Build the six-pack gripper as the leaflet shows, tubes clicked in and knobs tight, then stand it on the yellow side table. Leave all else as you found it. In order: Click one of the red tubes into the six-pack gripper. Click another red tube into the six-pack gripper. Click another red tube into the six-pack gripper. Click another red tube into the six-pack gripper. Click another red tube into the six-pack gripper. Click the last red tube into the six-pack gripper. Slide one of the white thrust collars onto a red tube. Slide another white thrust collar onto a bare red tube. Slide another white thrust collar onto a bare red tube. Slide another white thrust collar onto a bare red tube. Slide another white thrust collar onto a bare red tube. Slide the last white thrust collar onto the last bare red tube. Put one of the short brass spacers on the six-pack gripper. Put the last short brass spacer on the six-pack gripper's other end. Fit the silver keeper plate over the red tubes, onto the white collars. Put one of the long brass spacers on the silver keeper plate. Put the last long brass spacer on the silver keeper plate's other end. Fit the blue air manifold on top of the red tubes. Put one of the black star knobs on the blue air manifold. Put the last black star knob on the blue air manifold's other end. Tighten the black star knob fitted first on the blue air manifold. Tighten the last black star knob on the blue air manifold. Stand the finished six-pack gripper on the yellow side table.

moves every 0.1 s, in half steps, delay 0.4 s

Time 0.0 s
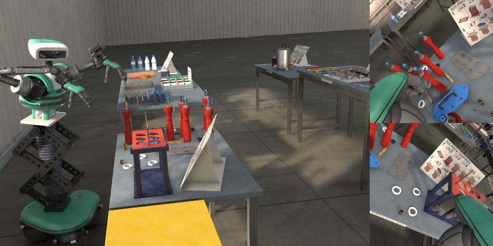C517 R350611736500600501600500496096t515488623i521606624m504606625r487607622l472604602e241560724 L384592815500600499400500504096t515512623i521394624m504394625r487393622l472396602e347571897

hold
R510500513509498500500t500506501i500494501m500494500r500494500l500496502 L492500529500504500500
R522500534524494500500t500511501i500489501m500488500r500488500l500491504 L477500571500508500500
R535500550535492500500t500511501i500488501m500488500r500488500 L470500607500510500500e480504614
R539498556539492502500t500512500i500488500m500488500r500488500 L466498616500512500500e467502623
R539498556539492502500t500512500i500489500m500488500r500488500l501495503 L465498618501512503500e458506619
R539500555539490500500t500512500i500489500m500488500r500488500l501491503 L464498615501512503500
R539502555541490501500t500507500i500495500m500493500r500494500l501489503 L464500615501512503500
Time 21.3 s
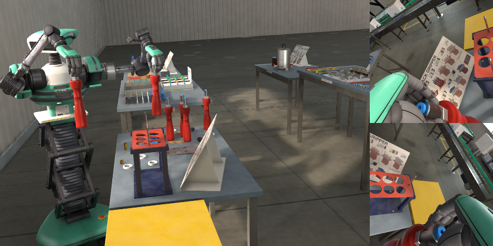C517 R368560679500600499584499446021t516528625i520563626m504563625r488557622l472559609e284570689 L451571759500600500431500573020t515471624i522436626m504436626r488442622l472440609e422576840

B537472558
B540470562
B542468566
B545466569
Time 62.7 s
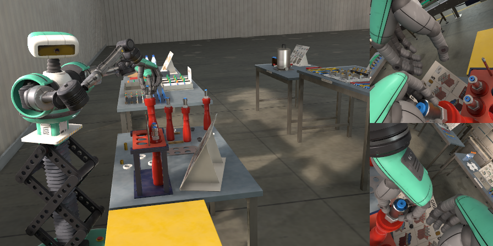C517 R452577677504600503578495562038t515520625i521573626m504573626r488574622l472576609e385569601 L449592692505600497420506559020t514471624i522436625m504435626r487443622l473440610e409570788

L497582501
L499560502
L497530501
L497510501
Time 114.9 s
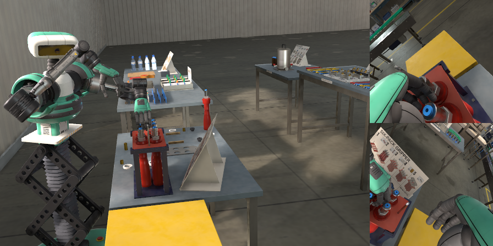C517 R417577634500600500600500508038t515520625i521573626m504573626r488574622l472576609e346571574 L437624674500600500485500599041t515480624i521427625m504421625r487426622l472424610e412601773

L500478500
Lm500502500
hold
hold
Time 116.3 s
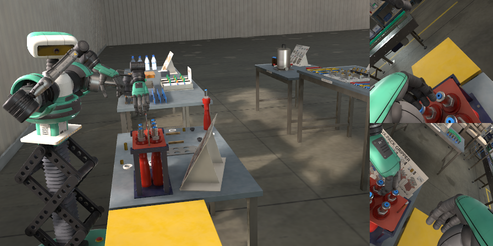C517 R417577632500600500600500509038t515520625i521573626m504573626r488574622l472576609e346571571 L436606672500600500485500599038t515480624i521427625m504427625r487426622l472424610e413594767

B495474509
B495471510
B495467511
B495464512
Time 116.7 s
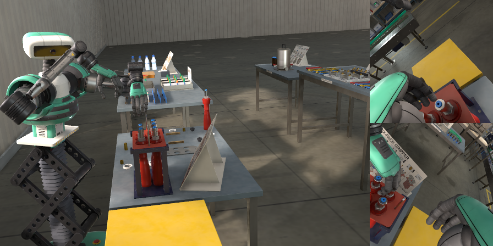C517 R416577626500600500599500511038t515520625i521573626m504573626r488574622l472576609e346571564 L434606666500600500483500599038t515480624i521427625m504427625r487426622l472424610e409594762

B494462513
B493459514
B493457515
B492454515
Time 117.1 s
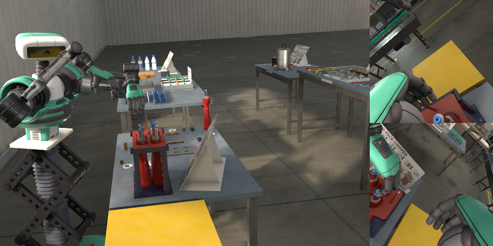C517 R414577617500600500599500514038t515520625i521573626m504573626r488574622l472576609e346571552 L431606657500600500480500598038t515480624i521427625m504427625r487426622l472424610e403594752

B492453516
B492450517
B493448518
B492446518
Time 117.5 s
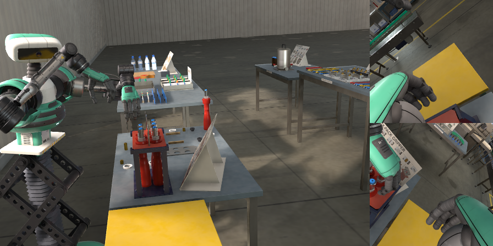C517 R412577606500600500598500517038t515520625i521573626m504573626r488574622l472576609e347571541 L428606647500600500477500597038t515480624i521427625m504427625r487426622l472424610e398594742

B491445519
B491444519
B491442520
B491441520
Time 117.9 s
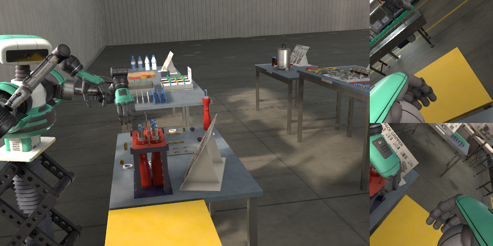C517 R410577588500600500597500523038t515520625i521573626m504573626r488574622l472576609e348571518 L424606630500600500471500596038t515480624i521427625m504427625r487426622l472424610e388594722

B491440520
B491439520
B490439521
B490438521
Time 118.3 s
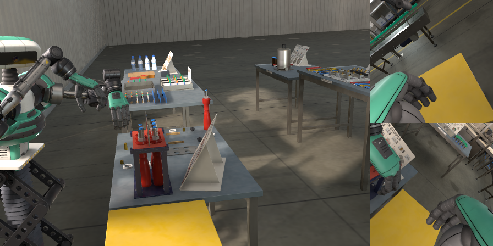C517 R409577571500600500596500528038t515520625i521573626m504573626r488574622l472576609e351571498 L420606614500600500466500594038t515480624i521427625m504427625r487426622l472424610e379594703

B490438521
B491438521
B491439521
B491438521
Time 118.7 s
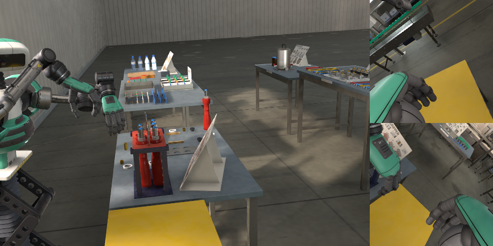C517 R409577552500600500594500533038t515520625i521573626m504573626r488574622l472576609e355571476 L418606595500600500461500592038t515480624i521427625m504427625r487426622l472424610e371594683

B490439521
B490439520
B491441520
B491441520
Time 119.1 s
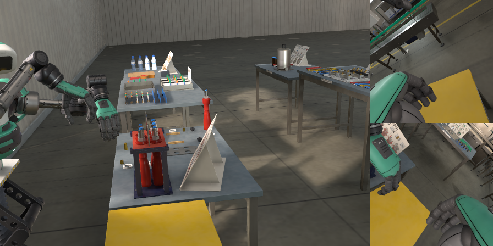C517 R410577533500600500592500539038t515520625i521573626m504573626r488574622l472576609e361571454 L416606577500600500456500590038t515480624i521427625m504427625r487426622l472424610e365594661

B491443520
B491444519
B492446518
B492447517
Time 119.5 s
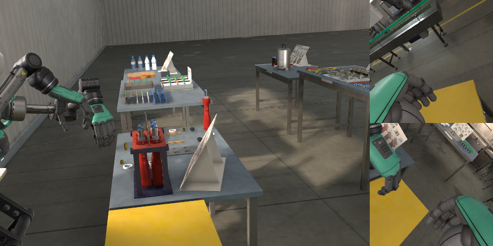C517 R411577515500600500590500544038t515520625i521573626m504573626r488574622l472576609e367571433 L415606559500600500451500587038t515480624i521427625m504427625r487426622l472424610e360594641

B492449517
B492451517
B492453516
B493455515
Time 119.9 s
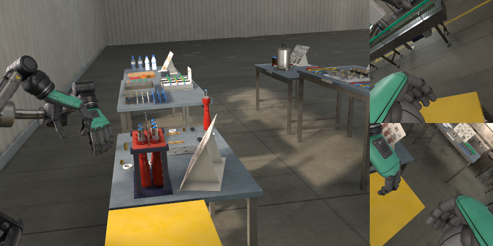C517 R414577500500600500588500548038t515520625i521573626m504573626r488574622l472576609e372571419 L416606545500600500447500585038t515480624i521427625m504427625r487426622l472424610e357594626

B493457514
B494460514
B494463513
B495466512
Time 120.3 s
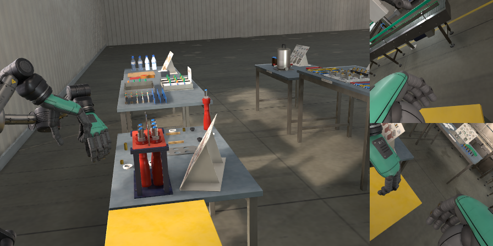C517 R417577484500600500585500552038t515520625i521573626m504573626r488574622l472576609e381571399 L417606528500600500442500582038t515480624i521427625m504427625r487426622l472424610e354594604

B494468511
B495471510
B496474508
B497478507
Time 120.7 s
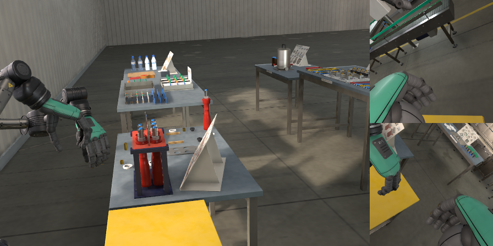C517 R420577473500600500583500555038t515520625i521573626m504573626r488574622l472576609e387571386 L419606517500600500439500580038t515480624i521427625m504427625r487426622l472424610e352594591

B497481507
B497484506
B498487504
B498490503
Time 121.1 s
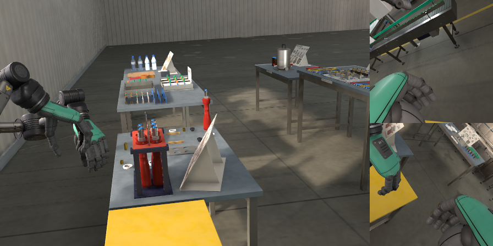C517 R422577465500600500582500557038t515520625i521573626m504573626r488574622l472576609e392571377 L420606509500600500438500578038t515480624i521427625m504427625r487426622l472424610e352594581

B499493502
hold
B500496503
B500489510
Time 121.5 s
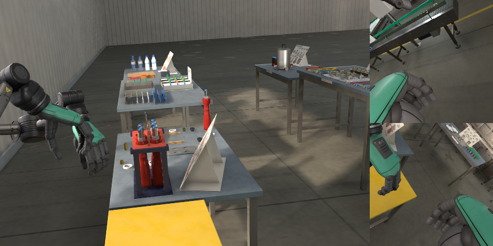C517 R424577461500600500581500558038t515520625i521573626m504573626r488574622l472576609e394571373 L420606505500600500437500577038t515480624i521427625m504427625r487426622l472424610e351594576

B501478519
B503468527
B504459533
B504452540
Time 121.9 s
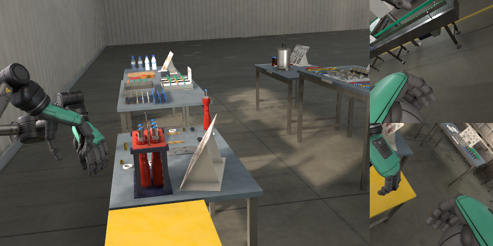C517 R424577461500600500580500560038t515520625i521573626m504573626r488574622l472576609e396571372 L420606505500600499436500576038t515480624i521427625m504427625r487426622l472424610e351594574

B505446545
B506442549
B506440550
B506440551
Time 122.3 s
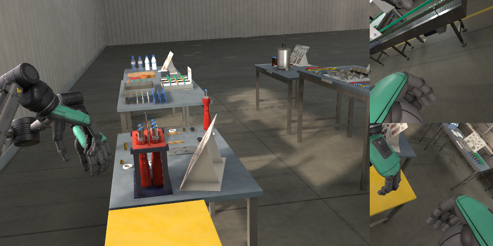C517 R432577456500600500575500566038t515520625i521573626m504573626r488574622l472576609e411571366 L424606500500600500429500571038t515480624i521427625m504427625r487426622l472424610e349594563

B506441549
B505444546
B504450542
B504457536
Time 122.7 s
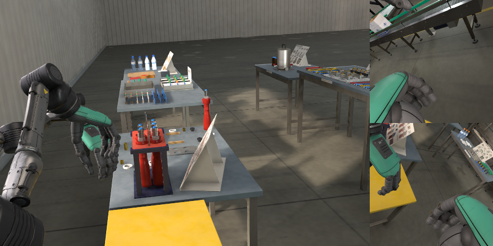C517 R443577453500600500566500575038t515520625i521573626m504573626r488574622l472576609e430571361 L430606495500600500421500562038t515480624i521427625m504427625r487426622l472424610e347594551

B503466529
B502475521
B501485513
hold
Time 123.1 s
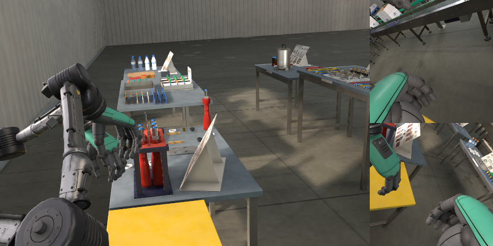C517 R456577449500600501556500583038t515520625i521573626m504573626r488574622l472576609e458571357 L437606490500600500414500550038t515480624i521427625m504427625r487426622l472424610e347594532

B501496503
B502492504
B504485508
B506480511
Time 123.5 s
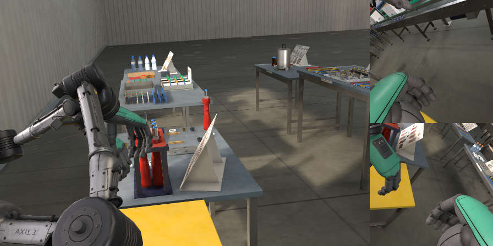C517 R460577449500600500552500585038t515520625i521573626m504573626r488574622l472576609e466571357 L439606489500600500412500547038t515480624i521427625m504427625r487426622l472424610e348594527

B509474514
B510469517
B512465520
B513460524
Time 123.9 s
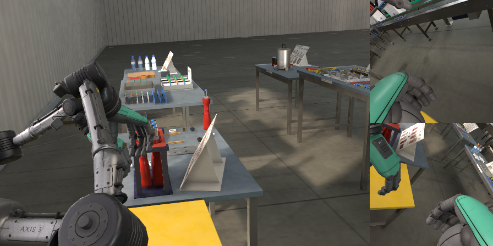C517 R462577449500600500550500586038t515520625i521573626m504573626r488574622l472576609e472571356 L441606488500600500411500545038t515480624i521427625m504427625r487426622l472424610e350594525

B515455526
B516451528
B518447530
B520443533
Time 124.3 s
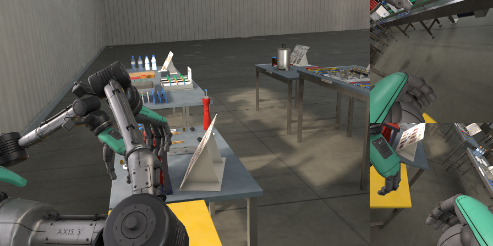C517 R473577449500600500546500589038t515520625i521573626m504573626r488574622l472576609e488571356 L450606486500600500408500540038t515480624i521427625m504427625r487426622l472424610e357594518

B521439535
B522436537
B523433539
B524431540
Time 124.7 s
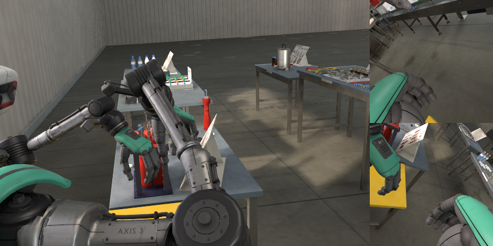C517 R490577449500600500538500592038t515520625i521573626m504573626r488574622l472576609e512571358 L464606484500600500405500532038t515480624i521427625m504427625r487426622l472424610e369594508

B525428541
B526426542
B526425543
B526425543
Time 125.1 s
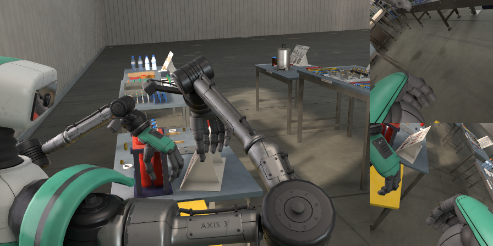C517 R511577451500600500528500596038t515520625i521573626m504573626r488574622l472576609e542571363 L481606484500600500402500522038t515480624i521427625m504427625r487426622l472424610e384594497

B527424544
B527423545
B527423545
B527423544
